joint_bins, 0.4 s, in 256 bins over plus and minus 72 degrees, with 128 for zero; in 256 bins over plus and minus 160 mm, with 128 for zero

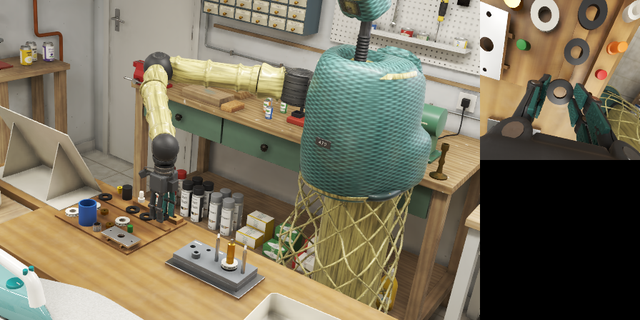R joints 94 57 71 114 -94 -76 -42, 664 -275 66, 0 0 -100, -99 -15 1, 43. Torso joints 683. Camera 1878 1053 1042, -70 -59 -39, -67 74 9

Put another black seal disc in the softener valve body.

136 128 133 130 137 119 129 92 127
